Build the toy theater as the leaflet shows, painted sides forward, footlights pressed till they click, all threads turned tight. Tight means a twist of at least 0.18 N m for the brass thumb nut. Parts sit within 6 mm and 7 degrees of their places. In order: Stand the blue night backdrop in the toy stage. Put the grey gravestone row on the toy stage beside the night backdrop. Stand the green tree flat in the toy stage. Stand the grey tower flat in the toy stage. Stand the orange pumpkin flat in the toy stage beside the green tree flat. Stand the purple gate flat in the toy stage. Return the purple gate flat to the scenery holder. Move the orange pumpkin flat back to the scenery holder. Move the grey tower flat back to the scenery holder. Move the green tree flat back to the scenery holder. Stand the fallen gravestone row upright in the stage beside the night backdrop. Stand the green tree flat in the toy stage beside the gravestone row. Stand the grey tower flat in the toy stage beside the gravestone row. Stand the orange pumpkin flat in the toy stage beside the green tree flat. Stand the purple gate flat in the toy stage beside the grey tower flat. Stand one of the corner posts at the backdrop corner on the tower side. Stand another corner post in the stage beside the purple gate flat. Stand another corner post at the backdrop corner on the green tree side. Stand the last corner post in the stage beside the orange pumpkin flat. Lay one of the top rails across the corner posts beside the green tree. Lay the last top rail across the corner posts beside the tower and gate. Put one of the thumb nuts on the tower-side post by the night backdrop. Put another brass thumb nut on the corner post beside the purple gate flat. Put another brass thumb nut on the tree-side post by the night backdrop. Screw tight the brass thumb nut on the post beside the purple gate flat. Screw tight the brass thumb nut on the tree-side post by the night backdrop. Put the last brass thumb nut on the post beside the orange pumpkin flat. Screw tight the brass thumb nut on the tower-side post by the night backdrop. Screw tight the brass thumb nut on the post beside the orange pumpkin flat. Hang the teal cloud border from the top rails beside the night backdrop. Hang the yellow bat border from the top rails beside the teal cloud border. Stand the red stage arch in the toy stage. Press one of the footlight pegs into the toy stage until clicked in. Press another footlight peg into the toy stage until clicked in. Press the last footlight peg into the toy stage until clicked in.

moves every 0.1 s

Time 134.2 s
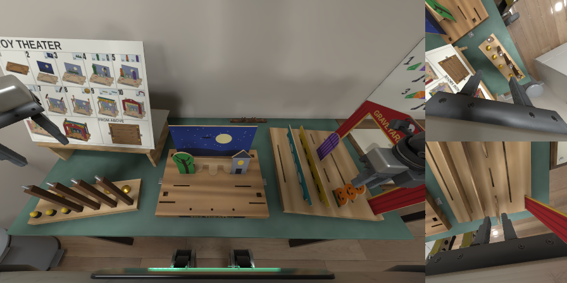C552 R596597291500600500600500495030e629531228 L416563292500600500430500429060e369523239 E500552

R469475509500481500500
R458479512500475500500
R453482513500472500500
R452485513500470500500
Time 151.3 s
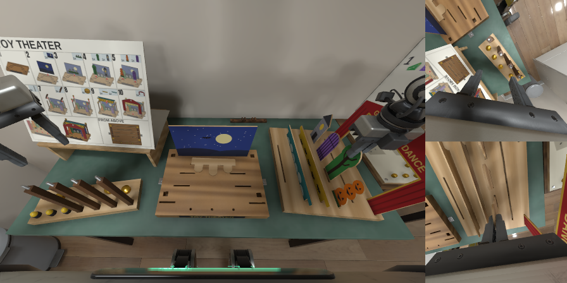C552 R599595312500600500600500492003e628526247 L416564292500600500430500429060e369523239 E500552

R500504501
R500506500
R501506500
R501506501
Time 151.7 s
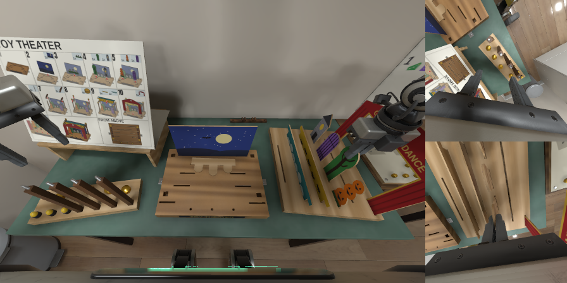C552 R599597312500600500600500492003e628526248 L416564292500600500430500429060e369523239 E500552

R500505501
R500505500
R500506499
R500506500
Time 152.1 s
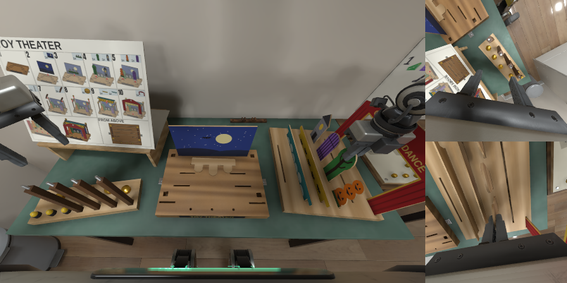C552 R599600312500600500600500492003e628527248 L416564292500600500430500429060e369523239 E500552

R500506500
R500505500
hold
hold
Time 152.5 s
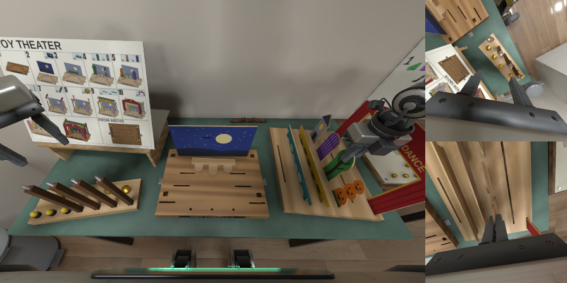C552 R599601313500600500600500492003e628527249 L416564292500600500430500429060e369523239 E500552

R500500500 L501499500
L506495502500502501500
L513493505501505501500
L526500509503509502500
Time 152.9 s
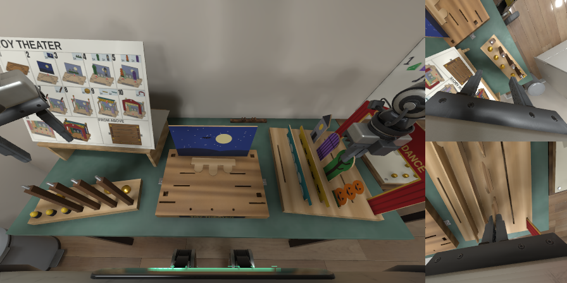C552 R599601313500600500600500492003e628527249 L420562294499600501426500432060e370519242 E500552

L538511512504513502482e511471532
L544519515504515503500e517470543
L546525516504516503500e524471549
L547528516504516502500
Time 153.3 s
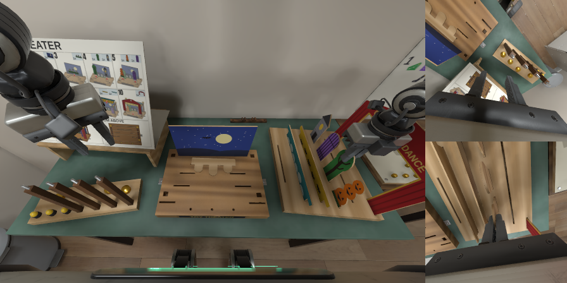C552 R599601312500600500600500492003e628527249 L439570300494600507413499450042e377506260 E500552

L546530515504516501500
L545531515505516501500
L545533515505515501500
L545534514505515500500
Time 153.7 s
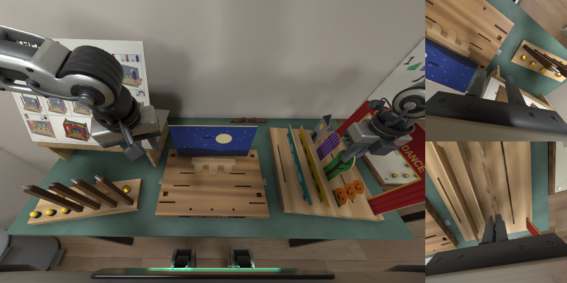C552 R599601313500600500600500492003e628527249 L458584307494599515404499471042e394502282 E500552

L544535514505515500500e544509540
Re499498501 L542535514505515500500
L541537514505514500500
L539539513505513500500
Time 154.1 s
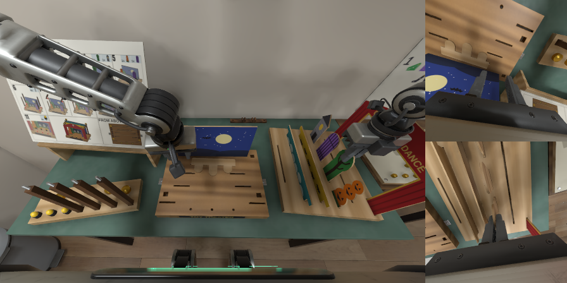C552 R599601313500600500600500492003e628527249 L476600312498598522400499492042e413508298 E500552

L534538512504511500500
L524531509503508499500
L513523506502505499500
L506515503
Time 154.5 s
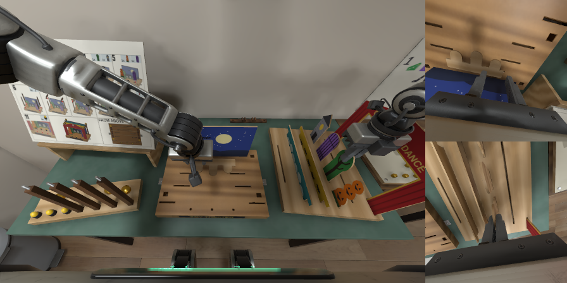C552 R599601313500600500600500492003e628527249 L485612315501597525400500503042e425518304 E500552

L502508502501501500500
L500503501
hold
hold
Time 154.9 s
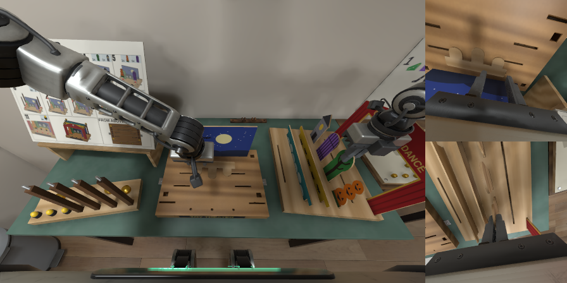C552 R599602313500600500600500492003e628527249 L486614316501597526400500503042e426520305 E500552

hold
hold
hold
L498493494
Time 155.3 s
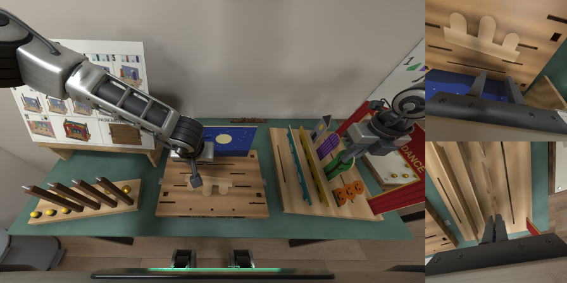C552 R599602312500600500600500492003e628527249 L485613315501597526400500503042e426520305 E500552

L497486486500501500500
L494489473500503500500
L492498463500505500500
L493506469500504500500
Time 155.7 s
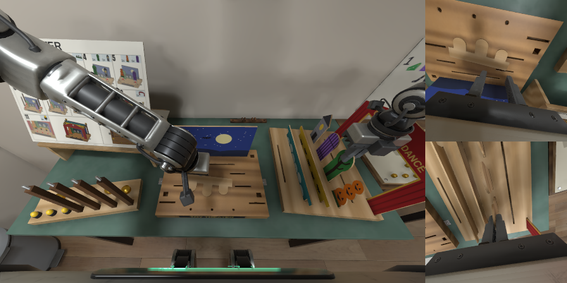C552 R599602313500600500600500492003e628527249 L483610303502597526400500508042e423518304 E500552

L495510480
L498510491
L499507496
hold
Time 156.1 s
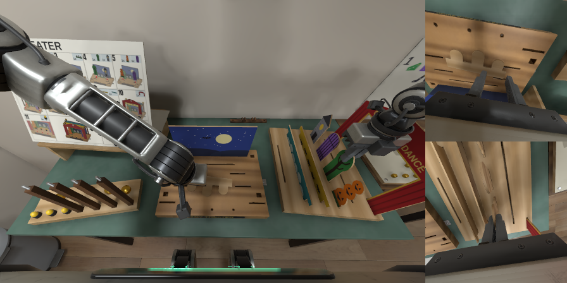C552 R599602313500600500600500492003e627527249 L482614300502597526400500509042e423521304 E500552

L500501500
hold
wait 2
L500501500
L500503500500501500500
